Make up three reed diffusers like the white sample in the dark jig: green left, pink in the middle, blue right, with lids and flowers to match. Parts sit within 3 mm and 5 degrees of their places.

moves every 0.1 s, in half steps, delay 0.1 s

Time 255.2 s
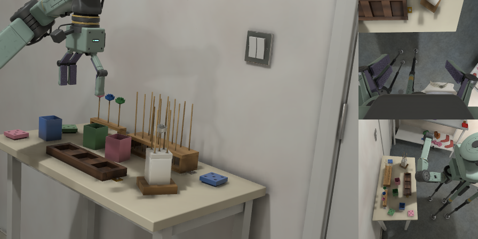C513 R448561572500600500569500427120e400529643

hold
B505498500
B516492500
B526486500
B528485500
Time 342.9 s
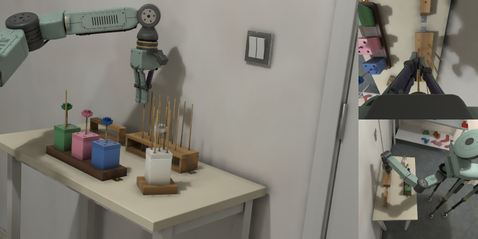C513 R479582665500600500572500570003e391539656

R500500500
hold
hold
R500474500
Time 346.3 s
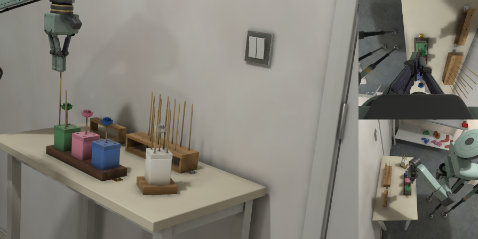C513 R419560651500600500572500570002e337537643

R500510500
hold
hold
hold
R498532501e482492484
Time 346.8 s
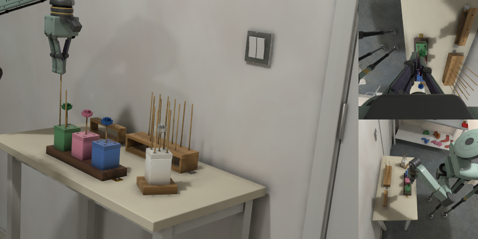C513 R419562651500600500572500570002e336537643

R497564504497500499500e472502482
R497576504e475524494
R499570503e482534504
R500548500499500498500e488524503
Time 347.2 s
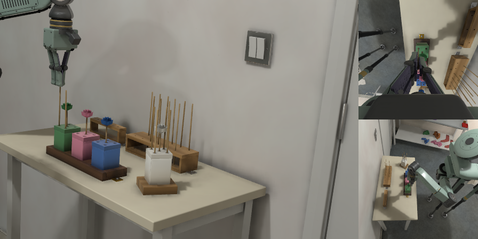C513 R418573651500600499572501570002e332539641

R500524500
R500510500
hold
R500502500
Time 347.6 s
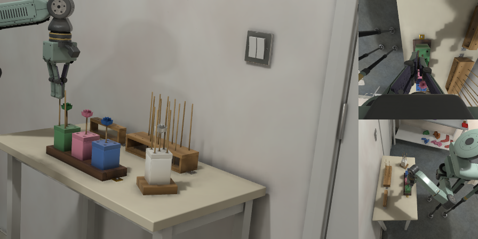C513 R418580651501600498572500570002e331542642

hold
R500502500500500500510
R500502500500500500506
hold
hold
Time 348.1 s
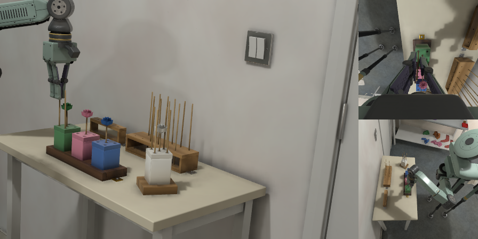C513 R418580651501600498572500570012e331543642

R500494500
R500474500
R503454501
R512454501500500500503
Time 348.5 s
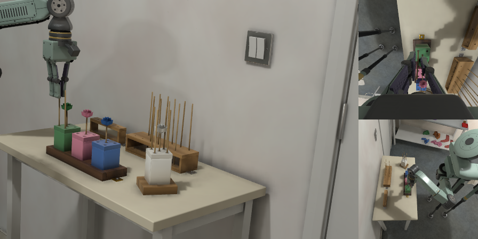C513 R418578651501600498572500570012e331542641

R526464503
R557474508
R587478512
R604482513501500502500
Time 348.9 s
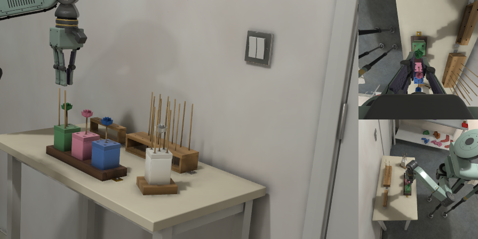C513 R425569652501600498572500570015e339536644

R611484514503500501500
R611494514
R610502512
R610510512502500499500e608514526
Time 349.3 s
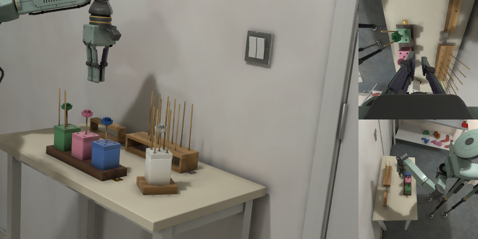C513 R448566655500600499572501570015e361530650

R613514515e613524524
R610518516e607518511
R606518514
R586516512
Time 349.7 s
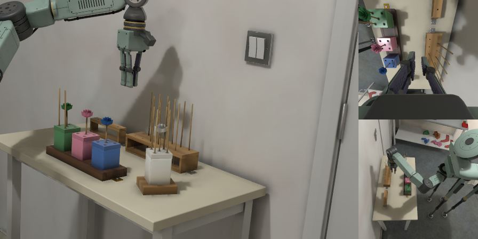C513 R475569658499600499571501570015e392533653

R562516508
R532512507
R508508503
hold
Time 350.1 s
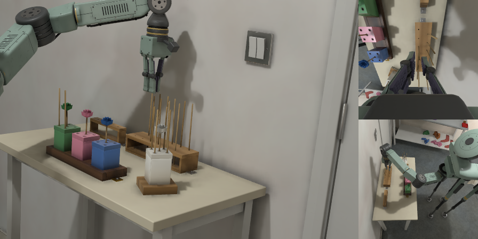C513 R486572660500600499572501570015e400535653

R500500500502500499500
hold
R500500500
hold
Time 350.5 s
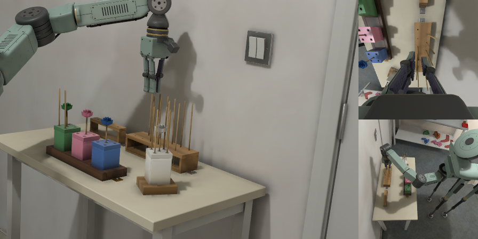C513 R486572660500600500571500570015e399534653

hold
R500520500
R500540500
R501546502
R501540502500500500485
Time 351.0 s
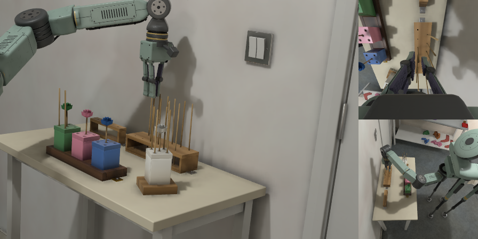C513 R486576660500600500572500570015e399536654

R500524500
R500510500
R500502500
hold
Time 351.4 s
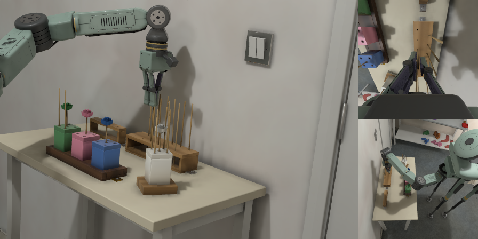C513 R486582660500600500572500570004e398539655

hold
hold
hold
R500476500
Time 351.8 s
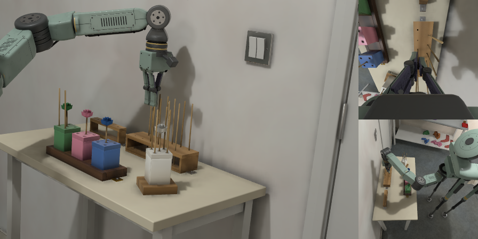C513 R486582660500600500572500570003e398539655

R500450500
R500434500
R497436499
R480448496
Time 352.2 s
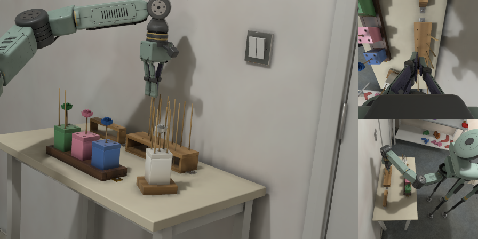C513 R486571660500600500571500570002e400534652

R457464494
R429468491
R410470487
R404474484
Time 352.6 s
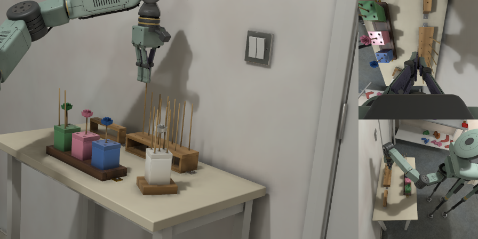C513 R478564659500600501571499570002e391531652

R405480481
R403486482499500503500
R398492486
R395496488
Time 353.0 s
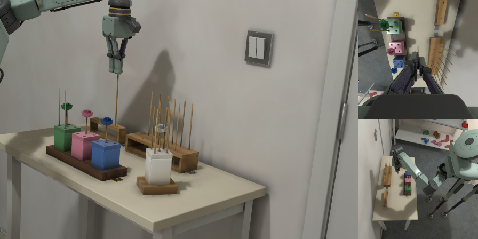C513 R456559655501600501572499570002e371529651

R401498487
R420500489
R441502493
R470506497
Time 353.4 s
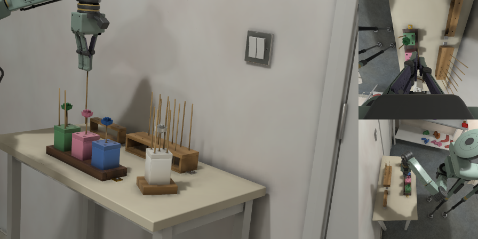C513 R435558652501600501572499570002e352532648

hold
hold
hold
hold
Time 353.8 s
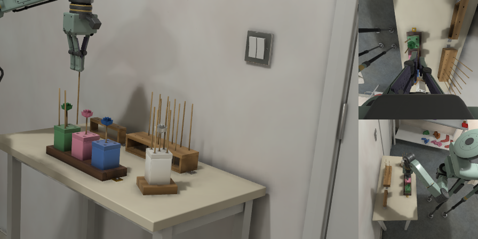C513 R432559652500600500572500570002e349533647

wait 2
R499502498
R496504495
R493506494
R495508494
R498510496
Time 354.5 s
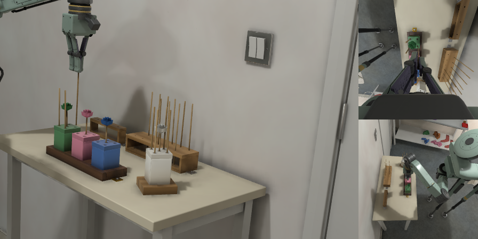C513 R431560651500600501572500570002e347534647

R500510500
R500508500
hold
hold
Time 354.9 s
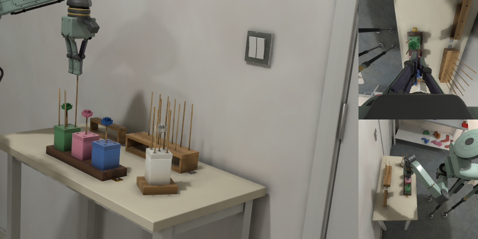C513 R430562651500600500572500570002e347535647

hold
R498534501
R498566501e480528505
R498578501499500498500
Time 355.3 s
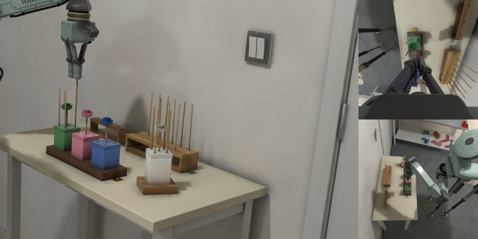C513 R430569651500600500572500570002e345538648

R497570499
R499548498
R500526500
R500510500
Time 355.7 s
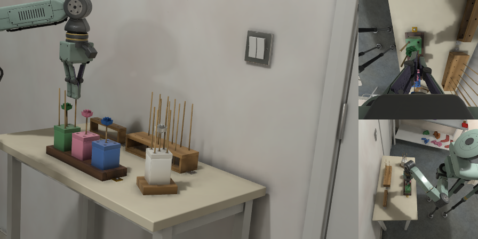C513 R430579651500600500572500570002e343543649

hold
hold
hold
R500500500
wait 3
R500500500500500500510
R500500500500500500506
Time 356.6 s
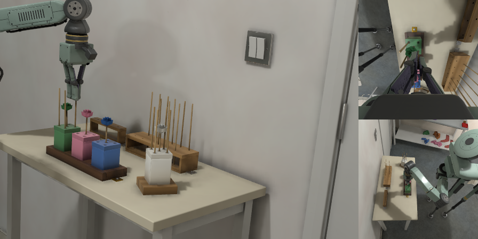C513 R430580651501600500572499570002e343543649

hold
hold
R500492500
R500472500
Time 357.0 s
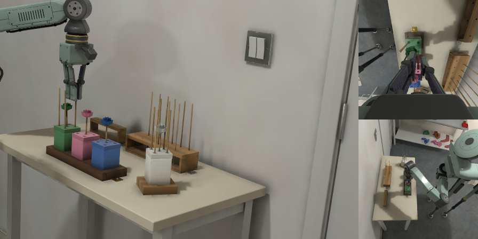C513 R430580651501600500572499570012e342543649

R503458501
R510458502
R527468501500500500503
R556476502
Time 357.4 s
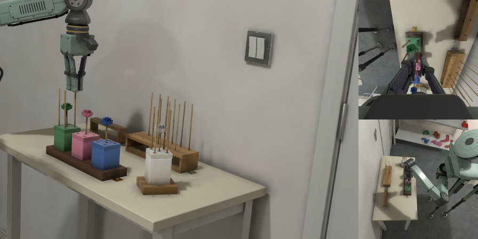C513 R431573651501600500572499570012e345540649

R581484503
R595488504
R601490503
R606494503
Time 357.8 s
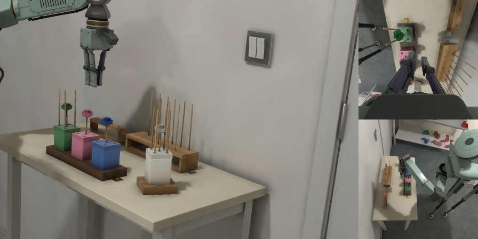C513 R447568651500600500572500570015e360534652

R605500501500500500500
R603506502
R604512504
R601514503
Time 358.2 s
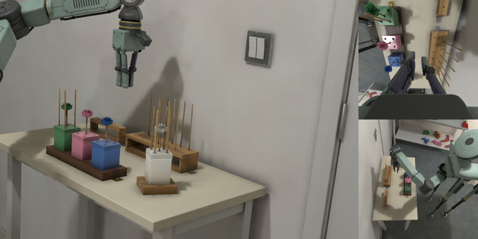C513 R469568652499600499571501570015e383532653

R595514504
R572514503
R546512503
R521508501
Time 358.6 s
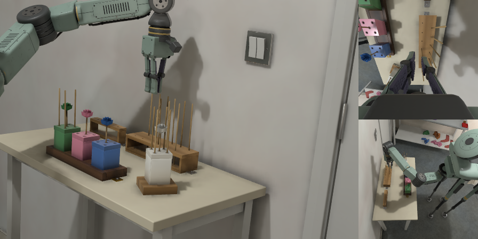C513 R489571652499600500571501570015e402533652

R505506502
hold
hold
hold
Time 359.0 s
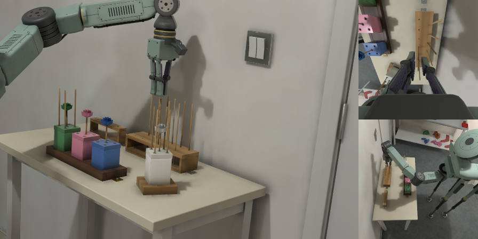C513 R492572653500600500571500570015e404534651

R500518500
R500538500
R501546502
R503540501500500500485
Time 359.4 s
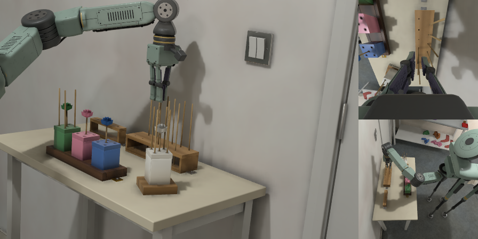C513 R492577653500600500571500570015e404536652

R500524500
R500508500
R500502500
hold
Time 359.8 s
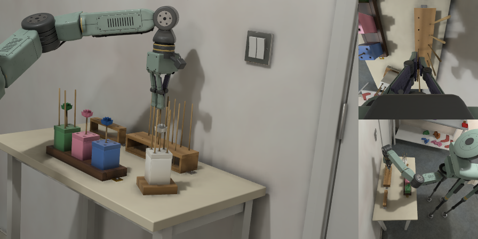C513 R492582653500600500571500570003e403538654

hold
hold
hold
R500476500
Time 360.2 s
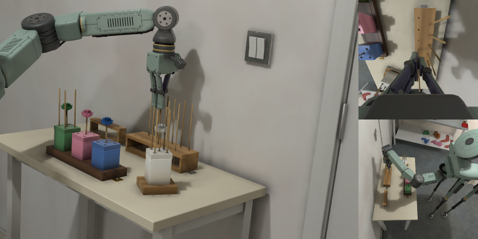C513 R492582653500600500571500570002e403538654

R500452500
R499436498
R497436499
R480446501
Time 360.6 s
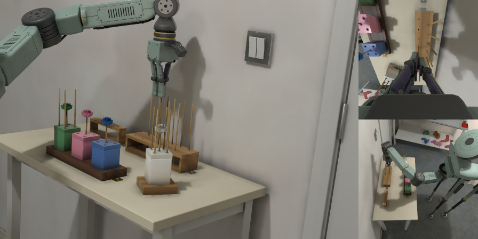C513 R492569653500600500572500570002e405533651

R458464505
R432470506
R410470507
R401472507
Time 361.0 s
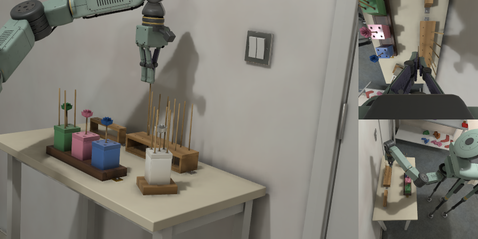C513 R481563654501600501572499570002e397530651

R398474509
R397484507
R397492507
R395498508
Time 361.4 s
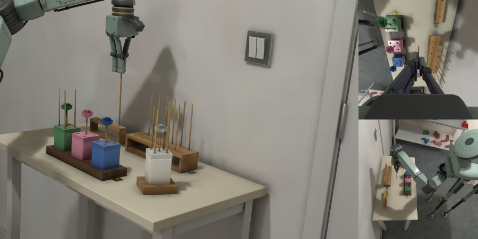C513 R458558655501600501571499570002e376529652

R395500508e406510485
R395500508
R400500508
R419502507
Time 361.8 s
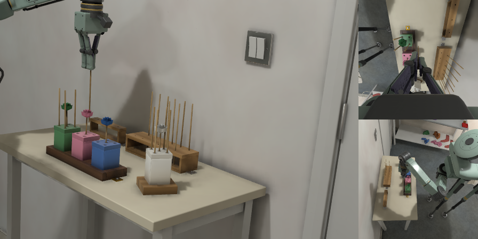C513 R433558657501600501571499570002e350533648

R443504505
R470506503
hold
R500504500
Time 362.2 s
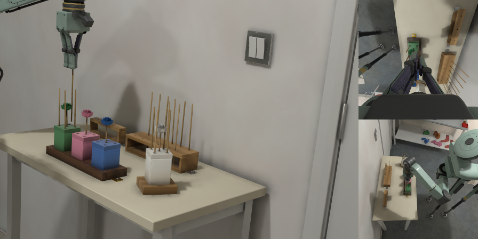C513 R425559658500600500572500570002e344535646

hold
R500500500
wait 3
R499502498
R496504495
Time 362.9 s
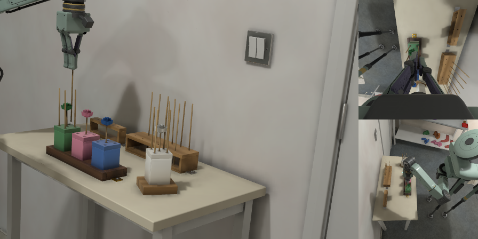C513 R425559658500600500572500570002e344535646

R493504494
R493504494
R496508495
R499510498
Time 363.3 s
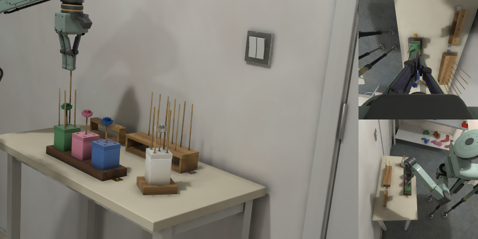C513 R424560657500600500571500570002e343536646

R500510500
R500506500
hold
hold
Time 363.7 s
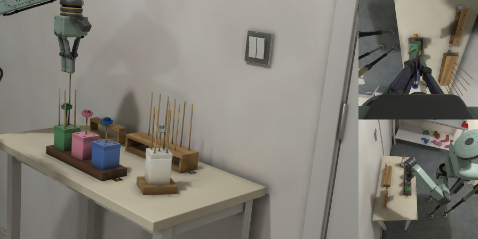C513 R424562656500600500572500570002e342537646

R501532502
R503566501501500502500
R503578501e486522502
R500570500498500501500e480500490
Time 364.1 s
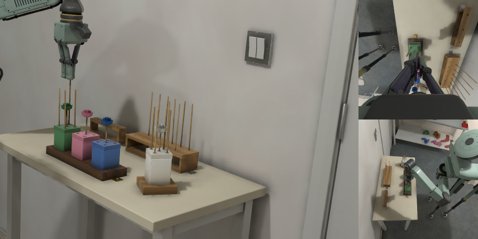C513 R424571657499600500572500570002e340541647

R497548499e483494488
R500526500
R501510502
hold
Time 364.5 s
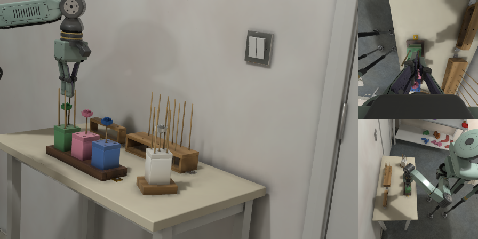C513 R424580657499600499572501570002e338541646

hold
R500502500500500500510
R500502500500500500506
hold
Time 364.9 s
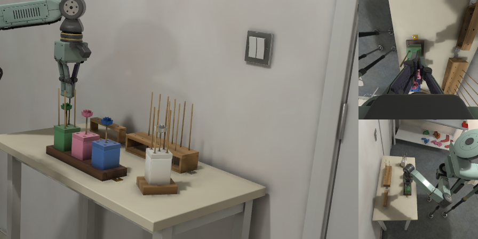C513 R424580657499600499572501570007e338541646

hold
R500486500
R500464500
R504454498
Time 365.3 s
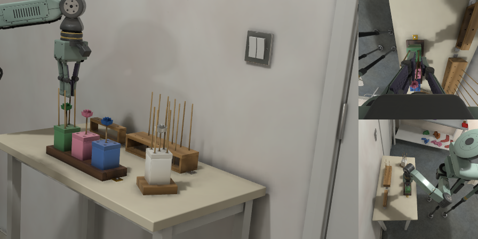C513 R424578657499600499572501570012e338541646

R512456497
R533466495500500500503
R564472490
R587478487
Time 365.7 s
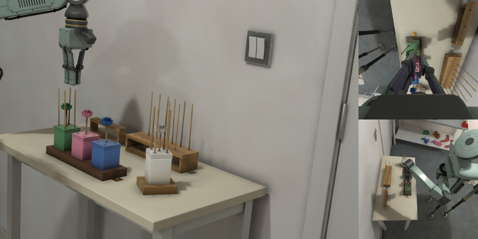C513 R432568655499600499572501570015e346534647

R598480487
R602486487502500499500
R606494490e601492521
R605504492e602514524
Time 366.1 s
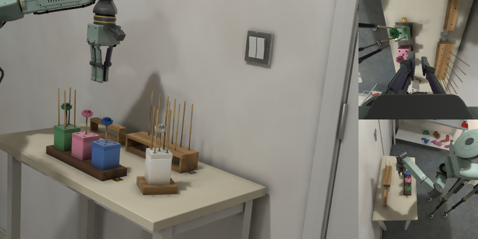C513 R451565653499600500572501570015e362529650

R602512491e599516517
R602516487
R605516483501500497500
R603516484
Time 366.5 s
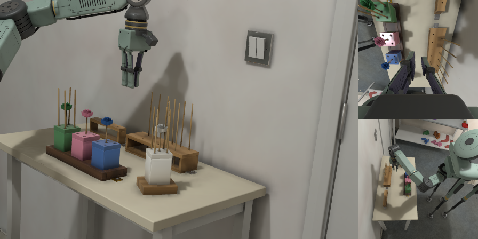C513 R474568650499600500572501570015e385531653

R601516483
R590514484
R567512488
R541510494
